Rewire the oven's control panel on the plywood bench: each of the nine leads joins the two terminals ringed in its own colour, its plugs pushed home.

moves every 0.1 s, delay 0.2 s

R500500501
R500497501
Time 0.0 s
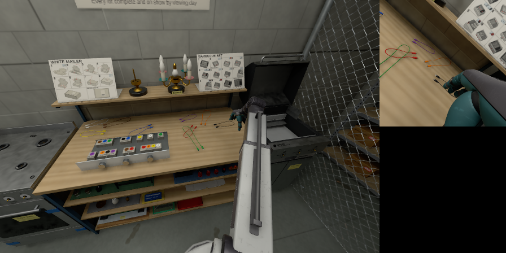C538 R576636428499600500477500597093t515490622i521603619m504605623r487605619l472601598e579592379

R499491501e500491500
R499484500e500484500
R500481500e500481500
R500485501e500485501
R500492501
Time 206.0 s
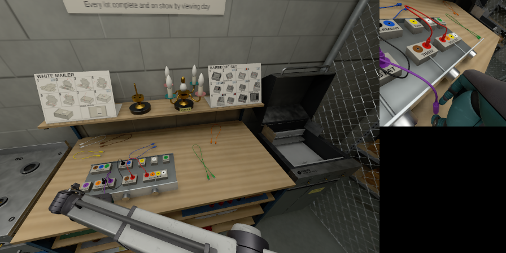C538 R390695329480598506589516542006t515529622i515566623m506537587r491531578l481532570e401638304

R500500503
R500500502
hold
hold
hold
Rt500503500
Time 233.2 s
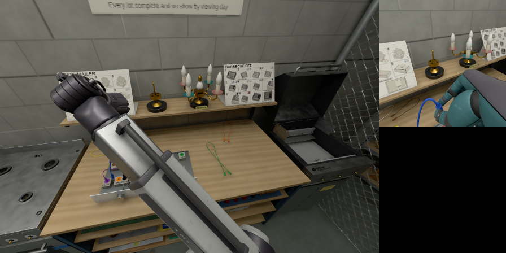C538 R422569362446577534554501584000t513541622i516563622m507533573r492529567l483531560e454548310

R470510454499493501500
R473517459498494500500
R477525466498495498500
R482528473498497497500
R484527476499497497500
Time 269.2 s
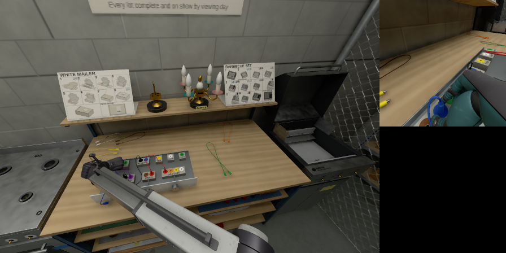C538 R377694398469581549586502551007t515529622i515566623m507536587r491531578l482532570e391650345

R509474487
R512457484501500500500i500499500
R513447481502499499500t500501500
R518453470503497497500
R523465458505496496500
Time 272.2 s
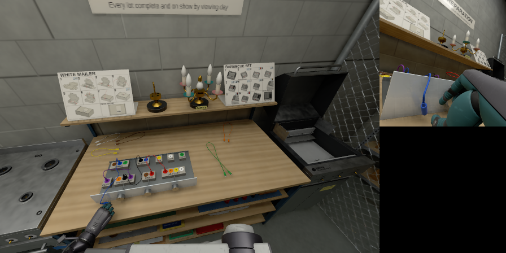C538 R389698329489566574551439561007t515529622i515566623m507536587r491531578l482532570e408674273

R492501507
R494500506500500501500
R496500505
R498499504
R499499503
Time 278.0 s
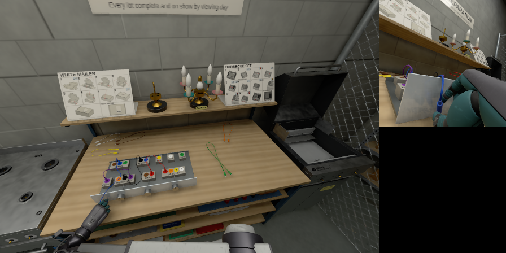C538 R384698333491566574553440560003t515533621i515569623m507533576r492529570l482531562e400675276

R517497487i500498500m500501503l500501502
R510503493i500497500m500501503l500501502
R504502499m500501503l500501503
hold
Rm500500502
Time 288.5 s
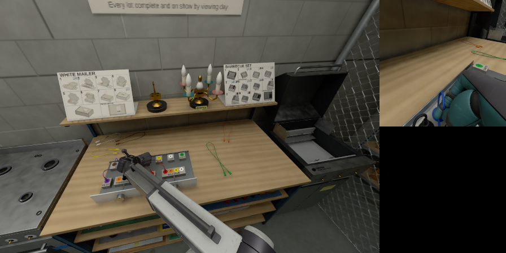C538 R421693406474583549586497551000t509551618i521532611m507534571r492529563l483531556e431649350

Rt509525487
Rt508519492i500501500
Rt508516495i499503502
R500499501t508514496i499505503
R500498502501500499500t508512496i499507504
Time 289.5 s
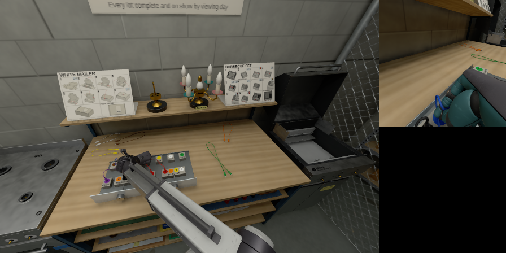C538 R421691408478583552586491551000t508546621i520536613m507534572r492529563l483531556e429649350

R501497504502500497500t507509498m501499501r499501501
Rl500500503
R501499501501500499500m501499502
Rt507509498i498509504r499500500l501500503
hold
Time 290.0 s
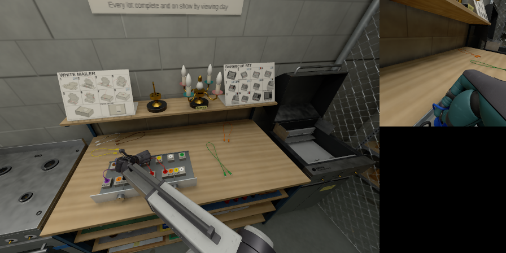C538 R421690409482582554585486551000t508545621i520537614m507534572r492530566l483531558e428649350

Rl501500502
Rm500499501r500500499
Rt507505499i498512505m500500502r500500501l500500502
Rt507495500i496520507m500499507r500500503
Rt507486501i496527509m500501512r500499507l500501509
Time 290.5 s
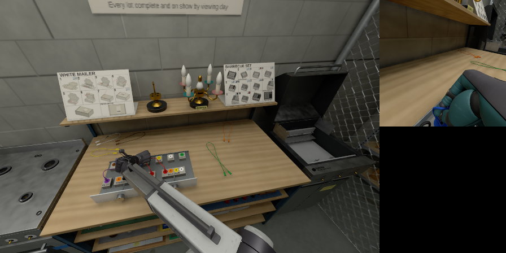C538 R421690409482582554585485550000t508545621i520538614m506534572r492529567l483531559e428650350

Rt507483501i495528508m500501510r500502509l500501506
Rm500501508
Rt502494500i499507501m500502506l500501502
Rl500501505
Rl500501504
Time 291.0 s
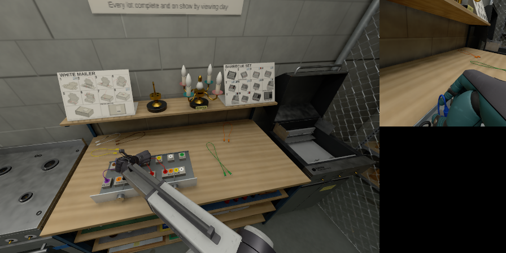C538 R421690409482582554585485550006t515529622i515566623m506535583r492531577l482532566e428650350

hold
hold
hold
R501493501
R501485500
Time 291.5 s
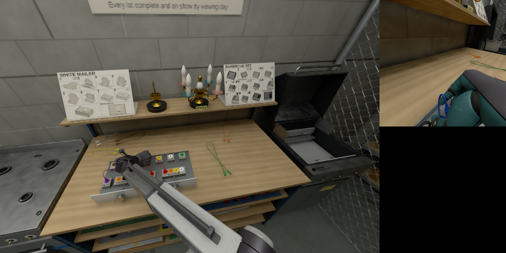C538 R421690409482582554585485550007t515529622i515566623m506536587r492532578l482532570e428650350

R505477495
R508473489
R511474484
R511477484
R508486490
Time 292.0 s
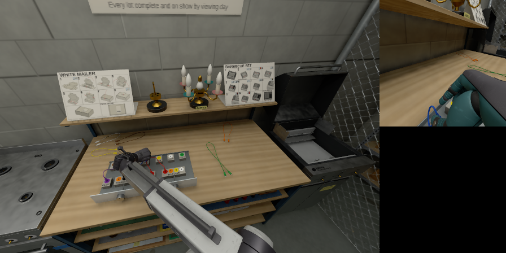C538 R424680405482582554585485551007t515529622i515566623m506537587r492532578l482532570e430642348

hold
hold
hold
hold
hold
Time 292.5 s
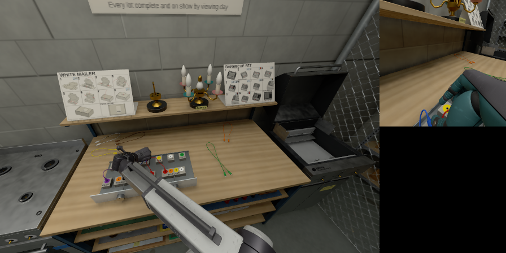C538 R426675402482582554585485551007t515529622i515566623m506537587r492532578l482532570e433637343

R501486502498501500500
R501473504496502501500
R503477509486507503500
R504489513476511505500
R503505510470510505500
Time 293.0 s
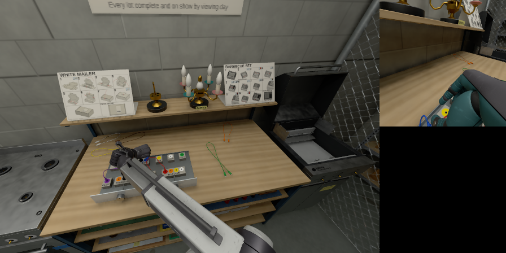C538 R426668402482584551586489549007t515529622i515566623m506537587r492532578l482532570e432631344

R503518505469508503500
R503527500471506502500
R503531496474504501500
R504528495480502500500
R504522496487501500500
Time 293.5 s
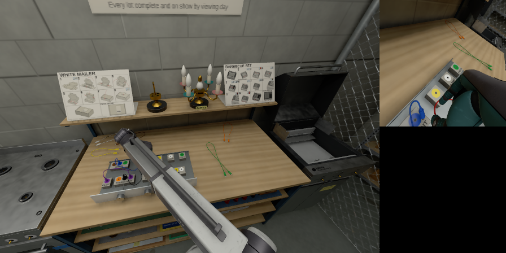C538 R427677402481598500593518531007t515529622i515566623m506537587r492532578l482532570e429623372

R503512497493500500500
hold
R501500501
hold
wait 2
R499505505500501500500
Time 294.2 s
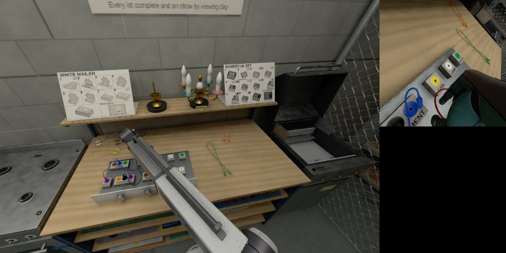C538 R428683400482598488593521529007t515529622i515566623m506537587r492532578l482532570e430627377

R497511510
R495514512499502501500
R496513512
R497509510
R497506508
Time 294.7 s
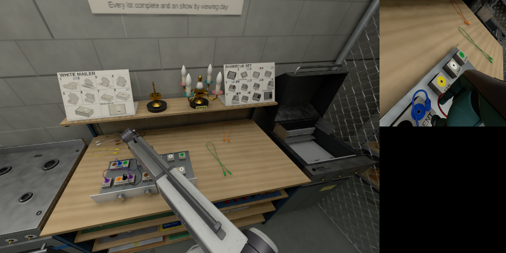C538 R426688404481597488594522526007t515529622i515566623m506537587r492532578l482532570e428630381

R497505507i500499500
R498504506
R499502504
R500501503500500500500i501497500
Ri501496499
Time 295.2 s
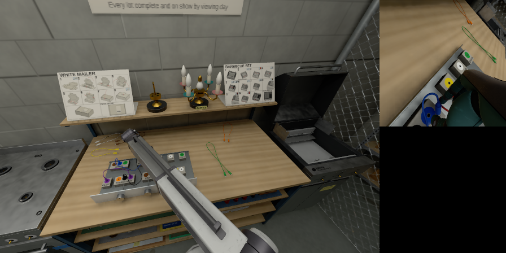C538 R425691408481597488594522526008t515529622i515568623m506537587r492532578l482532570e426634385

hold
hold
Ri501496500
Ri500501500
Rt500504500
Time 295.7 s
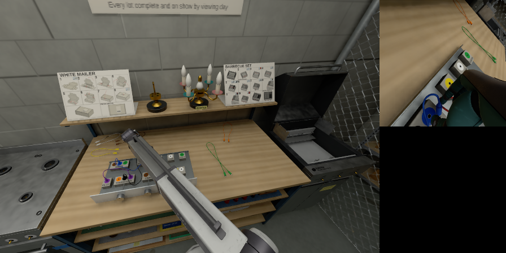C538 R425691408481597488594522526008t515529622i515567622m506537587r492532578l482532570e426634385

Ri501497500
Rt500504500i501493499
Rt500504500
Rt500504500
Ri500498500
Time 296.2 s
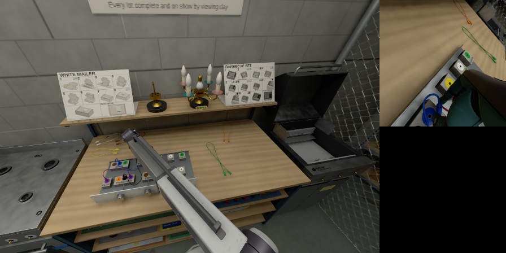C538 R425691408481597488594522526002t515533622i515566623m506537587r492532578l482532570e426634385

Rt499503500i500499500
Rt499503500i500498500
Rt500503500i501495499
Rt500504500
Rt500504500
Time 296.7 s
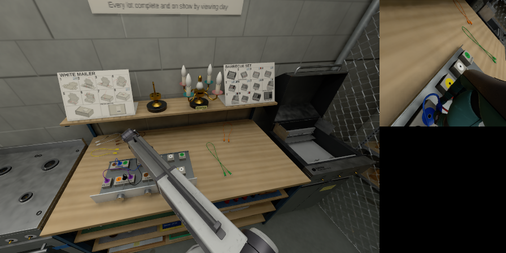C538 R425691408481597488594522526000t515538622i515566623m506537587r492532578l482532570e426634385

Rt500499500i500499500
hold
hold
Ri500496500
Ri501495499
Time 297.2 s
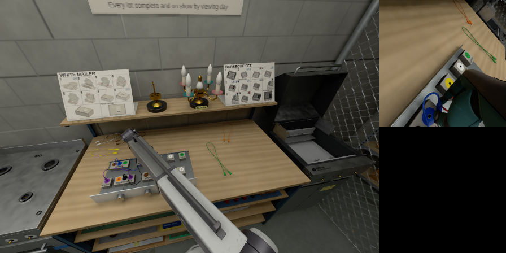C538 R425691408481597488594522526000t515538622i515567623m506537587r492532578l482532570e426634385

Ri501495499
hold
Ri500499500
Ri500500501
hold
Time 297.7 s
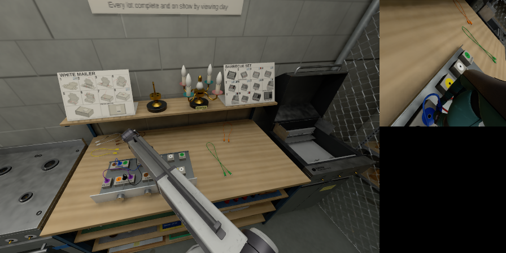C538 R425691408481597488594522526000t515537622i515565622m506537587r492532578l482532570e426634385

Ri500496500
Ri501494499
hold
hold
Ri500499500
hold
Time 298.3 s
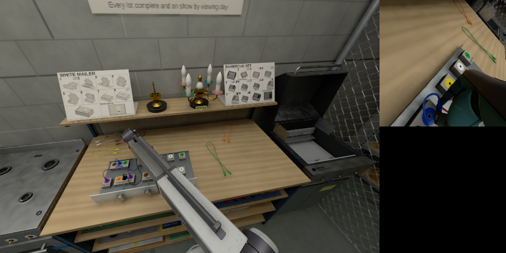C538 R425691408481597488594522526000t515537622i515564622m506537587r492532578l482532570e426634385

hold
Ri500496500
Ri501495499
hold
hold
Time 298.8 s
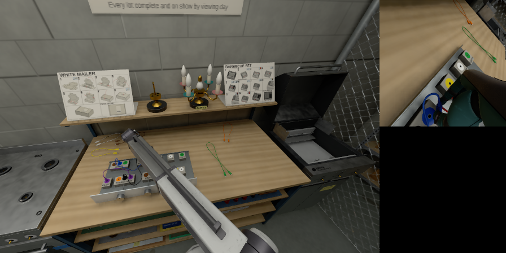C538 R425691408481597488594522526000t515537622i515565623m506537587r492532578l482532570e426634385

Ri500499500
Ri500501500
Ri500499500
Ri500496500
Ri501495499
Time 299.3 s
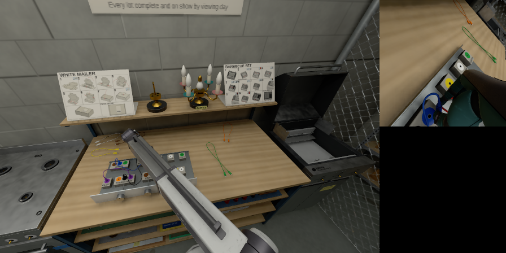C538 R425691408481597488594522526000t515537622i515566623m506537587r492532578l482532570e426634385

Ri501495499
hold
Ri500499500
Ri500501500
Ri500499500
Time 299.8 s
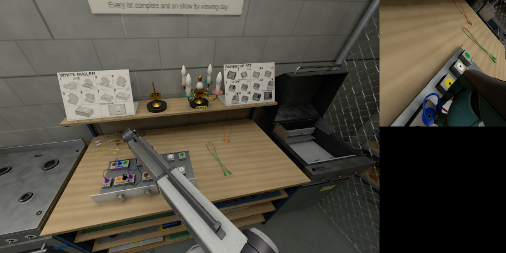C538 R425691408481597488594522526000t515537622i515564622m506537587r492532578l482532570e426634385

hold
hold
Ri500496500
Ri501495499
Ri501495499
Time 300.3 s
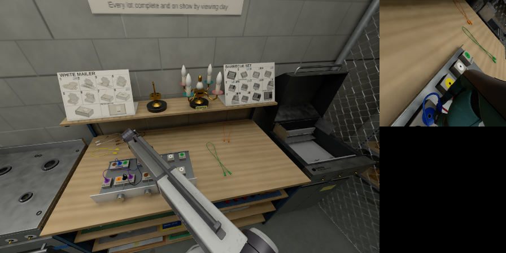C538 R425691408481597488594522526000t515537622i515565623m506537587r492532578l482532570e426634385

hold
Ri500499500
Ri500501500
Ri500499500
R500498501i500496500
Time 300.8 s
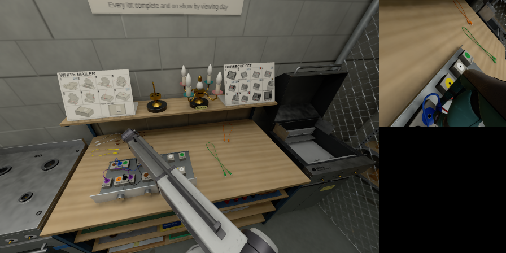C538 R425691408481597488594522526000t515537622i515565623m506537587r492532578l482532570e426634385

R500495501i501495499
R501494501i501495499
R501493501
R501491501i500501500
R500493501
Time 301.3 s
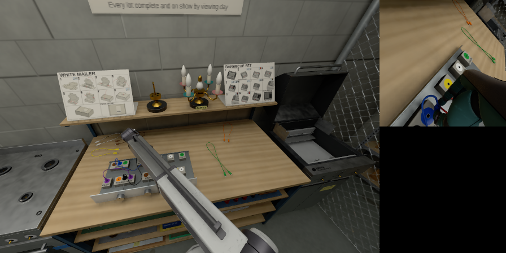C538 R425689408481597488594522526000t515537622i516563622m506537587r492532578l482532570e426632385

hold
hold
R501499501
Rt500504498i500501500
Rt500501500i500503501
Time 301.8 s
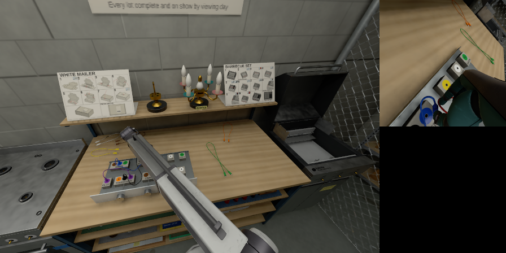C538 R425687408481597488594522526000t515537622i515565622m506537587r492532578l482532570e426630385

Rt500504500i500500501
Rt500502501i500498500
Rt500504500i500495499
Rt500504500i501495500
Rt500505500
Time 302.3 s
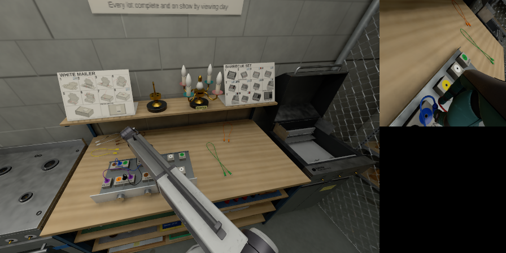C538 R425687408481597488594522526000t515539622i515566623m506537587r492532578l482532570e426630385

Rt500505499i500499500
Rt500506499i500497500
Rt500507499i501495499
hold
hold
Rt499507498i500501500
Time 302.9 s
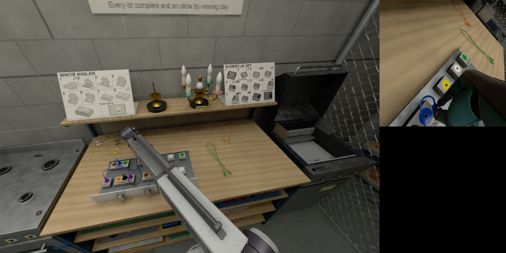C538 R425687408481597488594522526000t516541624i516562622m506538588r492532578l482532570e426630385

Ri500502500
hold
Ri500501500
Ri500502501
Rt499507496
Rt499505498i500504500
